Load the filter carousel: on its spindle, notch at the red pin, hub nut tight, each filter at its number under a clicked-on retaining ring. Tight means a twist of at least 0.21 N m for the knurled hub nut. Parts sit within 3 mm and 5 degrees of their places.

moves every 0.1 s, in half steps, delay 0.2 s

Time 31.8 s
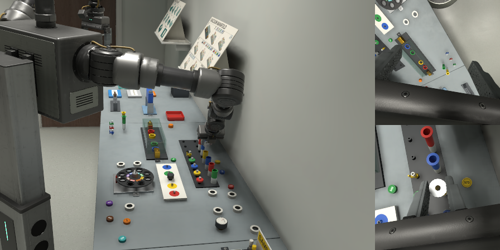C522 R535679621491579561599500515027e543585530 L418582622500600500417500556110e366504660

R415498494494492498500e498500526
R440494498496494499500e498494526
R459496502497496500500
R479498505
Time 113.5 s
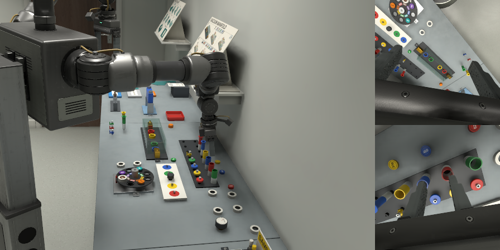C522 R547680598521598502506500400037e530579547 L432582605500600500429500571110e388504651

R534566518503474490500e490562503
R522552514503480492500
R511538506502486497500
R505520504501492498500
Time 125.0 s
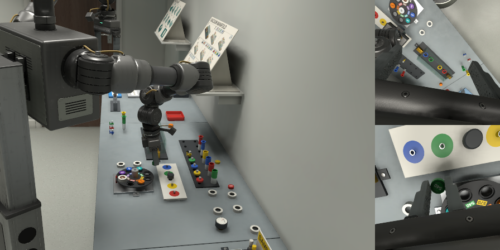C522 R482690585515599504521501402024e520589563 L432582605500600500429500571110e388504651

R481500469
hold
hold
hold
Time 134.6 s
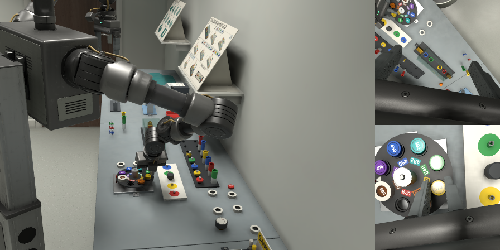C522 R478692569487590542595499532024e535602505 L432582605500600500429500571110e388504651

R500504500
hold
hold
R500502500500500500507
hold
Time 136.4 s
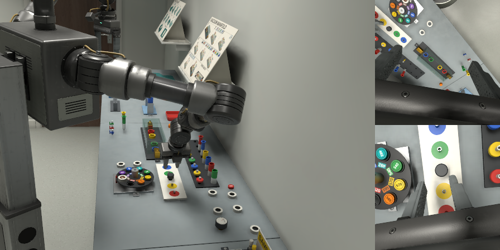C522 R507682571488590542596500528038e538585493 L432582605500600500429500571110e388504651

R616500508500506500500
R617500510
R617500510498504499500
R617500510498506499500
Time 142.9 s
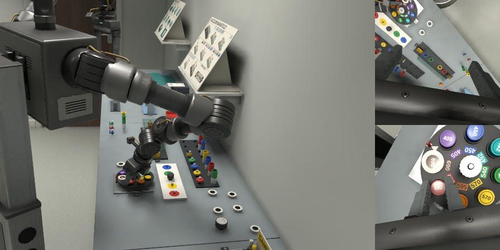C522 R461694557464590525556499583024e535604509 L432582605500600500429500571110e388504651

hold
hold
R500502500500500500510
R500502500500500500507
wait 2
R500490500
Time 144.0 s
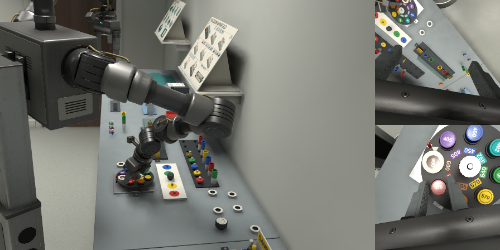C522 R461692557464590525556499583031e535602509 L432582605500600500429500571110e388504651

R499466582486530485500e476436674
R497484598485530484500
R499494602484532485500
R501498603484532485500
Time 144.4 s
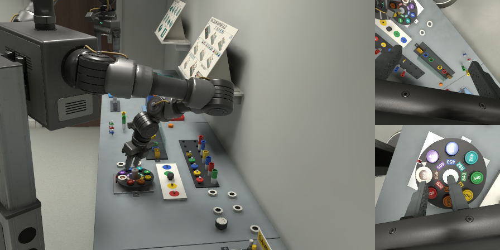C522 R462681570477595523570500571046e532588541 L432582605500600500429500571110e388504651

R502502598482532487500
R503510597482532487500
R503522594483532490500
R503542584483530490500
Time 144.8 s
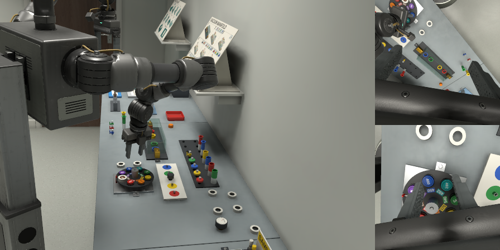C522 R462681591491599514584500554047e517581567 L432582605500600500429500571110e388504651

R503562567482530491500
R503568542485524494500
R502560521
R501540506
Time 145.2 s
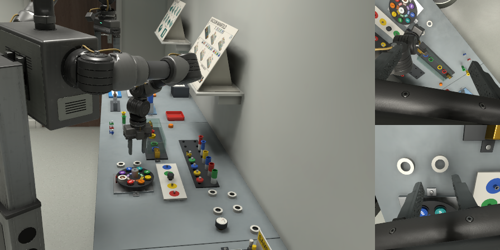C522 R463689605499600504593500537047e507585577 L432582605500600500429500571110e388504651

R500518500501500498500
hold
R500500500
hold
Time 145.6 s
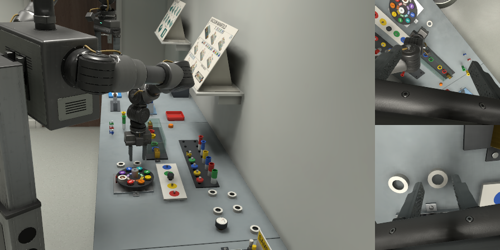C522 R463698608500600500595500532047e503592579 L432582605500600500429500571110e388504651

R500502500
R501516498
R502530497
R501530498
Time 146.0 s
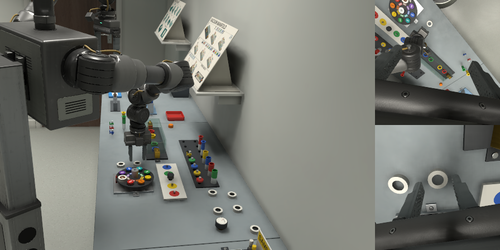C522 R463698608500600500595499532047e503593579 L432582605500600500429500571110e388504651

R500520500
R500510500
hold
hold
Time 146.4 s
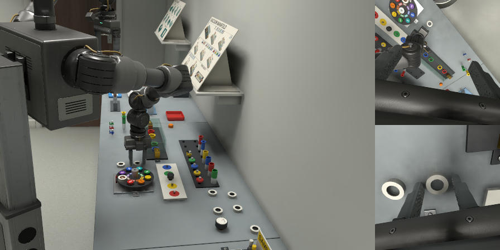C522 R463703608500600500595499532047e502597579 L432582605500600500429500571110e388504651

R500500500500500500460
R500500500500500500460
R500500500500500500460
R500500500500500500490
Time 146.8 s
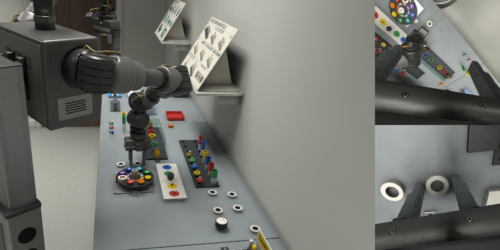C522 R463704608500600500595499532036e502597579 L432582605500600500429500571110e388504651

R500500500500500500490
R500500500500500500490
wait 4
R498482499e502480504
R500460497500502500500
R498434493500514500500
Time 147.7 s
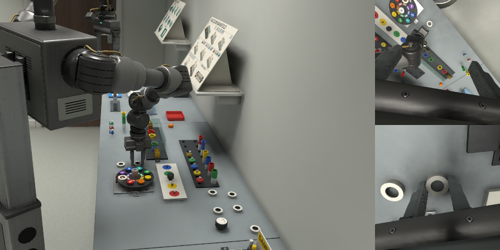C522 R463704608500600500595499532034e502596579 L432582605500600500429500571110e388504651

R495416484500528500500
R489410467500536500500
R484418448499536502500
R478442426499536502500
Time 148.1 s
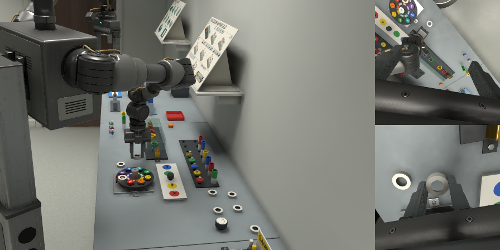C522 R462689606501600501598499519034e506585578 L432582605500600500429500571110e388504651

R472464410500538500500e512484491
R469490400500538500500e502504497
R469510400499534502500
R473534413497522500500
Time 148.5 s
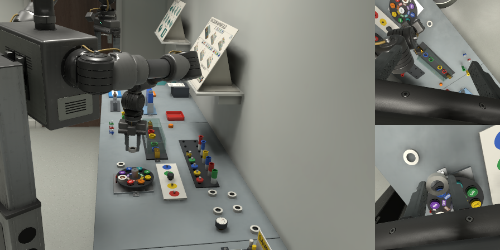C522 R458679590501600502600500493034e509581576 L432582605500600500429500571110e388504651

R478550429
R486552455
R494544478
R499526494
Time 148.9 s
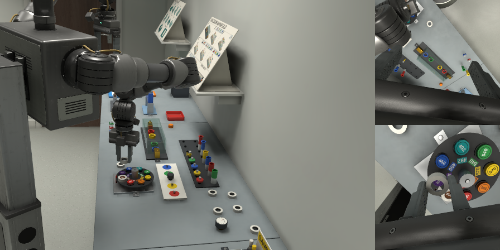C522 R453684575500600501598500481034e508589576 L432582605500600500429500571110e388504651

hold
hold
hold
R498512499
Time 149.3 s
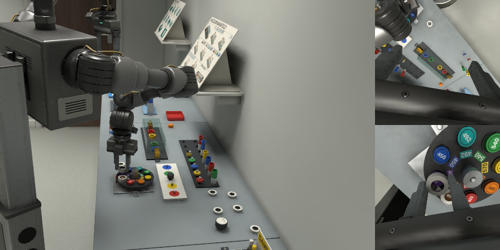C522 R452690572501600500598500481034e507596574 L432582605500600500429500571110e388504651

R498524499
R500526500
R502518501
R500516500
R500516500
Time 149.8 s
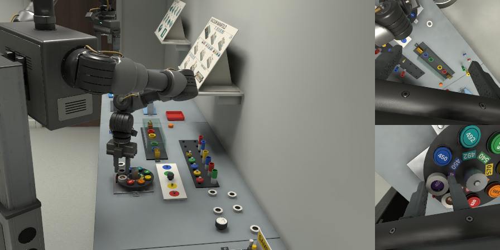C522 R452695572500600500598500481034e507600573 L432582605500600500429500571110e388504651

R500522500
R500526500
R500526500
hold
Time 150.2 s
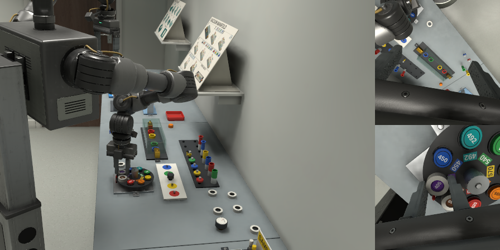C522 R452695572501600501598499481034e507601573 L432582604500600500429500571110e388504651

R500508500
R500498500
R500496500
hold
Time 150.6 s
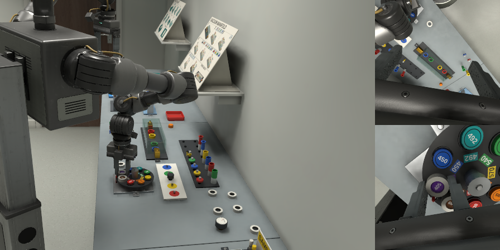C522 R452696572500600500598500481034e507601572 L432582605500600500429500571110e388504651

hold
hold
hold
R500494500500500500510
R500494500500500500506
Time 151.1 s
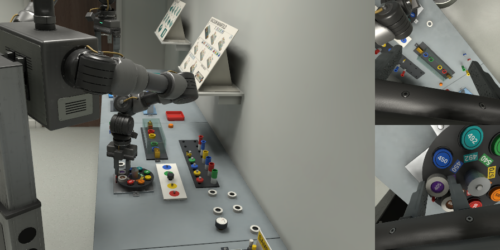C522 R452696572500600500598500481034e507601572 L432582605500600500429500571110e388504651

hold
hold
R498500499
hold
R500490500
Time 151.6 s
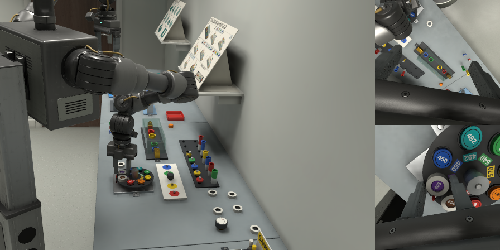C522 R452695572500600501598500481040e508600572 L432582605500600500429500571110e388504651

R500470500
R496458515500508500500
R490462540500522500500
R484480573500534500507e477466531
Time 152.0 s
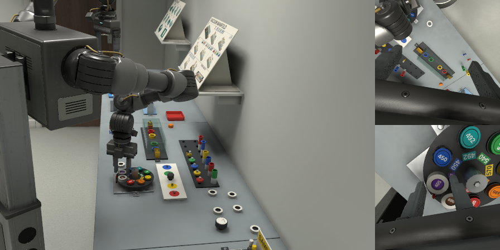C522 R452691572500600500598500480040e507596574 L432582605500600500429500571110e388504651

R480504595500538500500
R477524605500536500500
R478536603500536500500
R483538584500528500500
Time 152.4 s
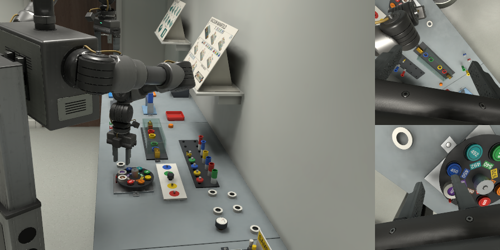C522 R449689588501600500591500458047e501593580 L432582605500600500429500571110e388504651

R488538556502516501500
R493530530
hold
hold
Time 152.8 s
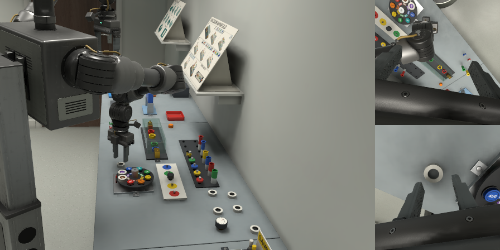C522 R446697603500600500583500444047e495599583 L432582605500600500429500571110e388504651

hold
R500500500
R500504500
R498516499
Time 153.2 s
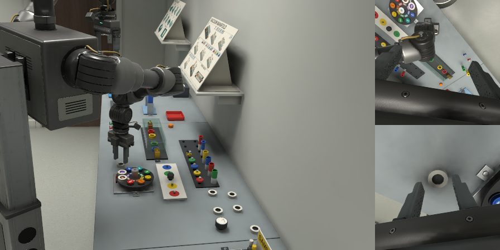C522 R446698604500600500583500444047e495599583 L432582605500600500429500571110e388504651

R500528497
R500530497
R501522498
R500510500
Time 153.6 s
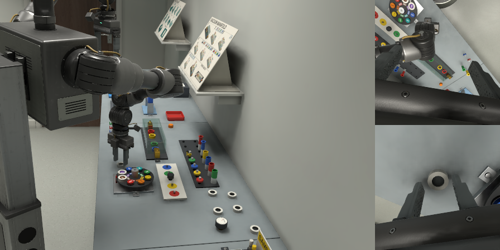C522 R445702604500600500583500444047e494602583 L432582605500600500429500571110e388504651

hold
hold
R500500500500500500460
R500500500500500500460
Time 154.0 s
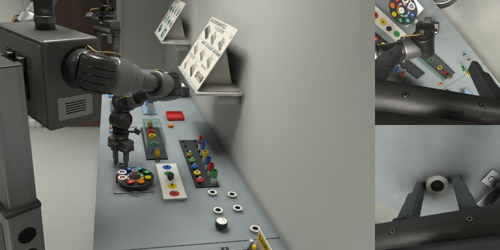C522 R445704604500600501583500444047e494603582 L432582605500600500429500571110e388504651

R500500500500500500460
R500500500500500500460
R500500500500500500490
R500500500500500500490
R500500500500500500490
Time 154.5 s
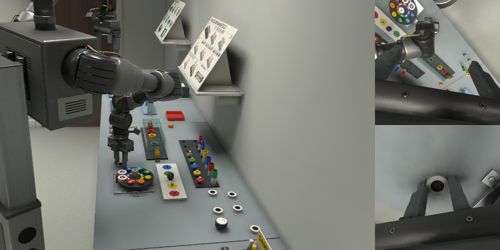C522 R446704604500600500583500444034e494603582 L432582605500600500429500571110e388504651

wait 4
R500484497
R501462496500502500500
R507438488500514500500
R515424474500528500500e531446495
R528432449500536500500
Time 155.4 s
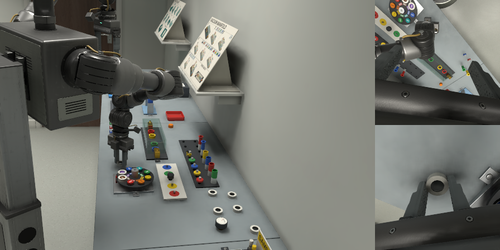C522 R446699603500600501582500443034e496599582 L432582605500600500429500571110e388504651

R538454429498536499500
R546482417497536500500
R547502420499534502500
R534520438500524500500
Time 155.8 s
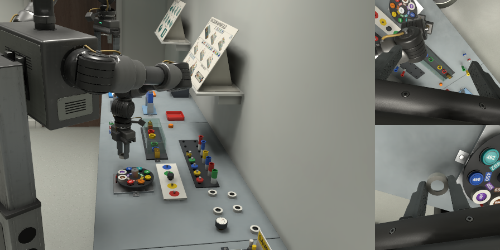C522 R451687592501600501566500425034e506593576 L432582605500600500429500571110e388504651

R519524461
R507516483
hold
R499500502
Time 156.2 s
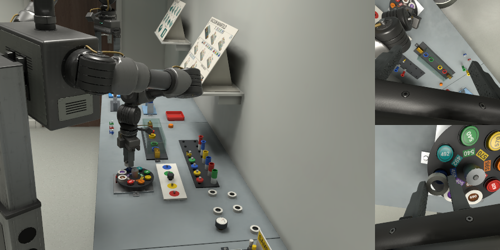C522 R458690581500600501555501417034e512597570 L432582604500600500429500571110e388504651

hold
hold
R500512500
R500524500
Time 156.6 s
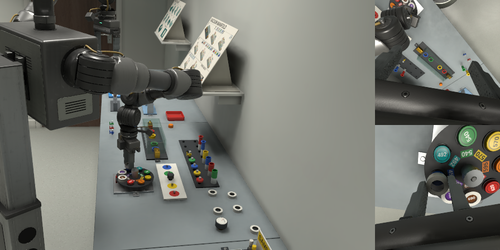C522 R458690581501600501555500417034e512597570 L432582605500600500429500571110e388504651

R500524500
R502518501
R502516501
R500518500
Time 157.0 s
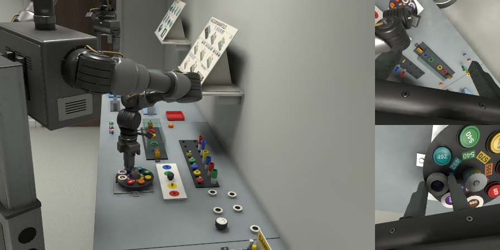C522 R458694581500600501555500417034e511600569 L432582605500600500429500571110e388504651

R500522500
R500526500
R500526500499500502500
hold
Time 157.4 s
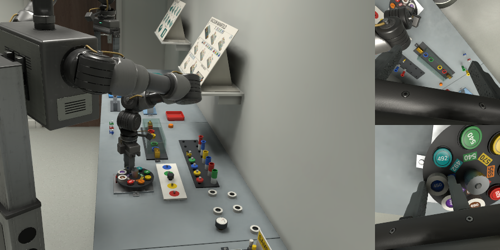C522 R458695581501600501555500417034e511601568 L432582604500600500429500571110e388504651

R500510500
R500500500
R500498500
hold
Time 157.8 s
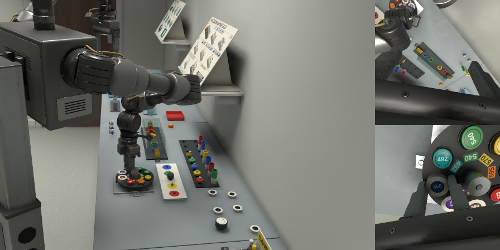C522 R458696581501600501555500417034e511601568 L432582604500600500429500571110e388504651

hold
R500498500500500500504
hold
hold
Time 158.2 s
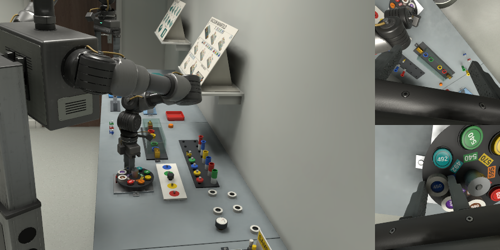C522 R458696581501600501555500417034e511601568 L432582605500600500429500571110e388504651

hold
hold
R500498500500500500510
R500498500500500500506
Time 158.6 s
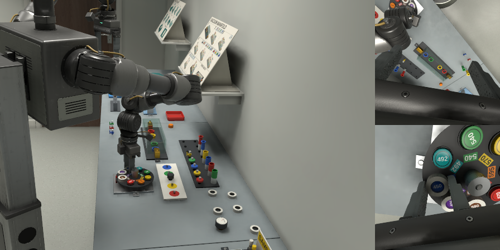C522 R458696581501600501555500417034e511601568 L432582605500600500429500571110e388504651

hold
hold
R500490500
R500472500
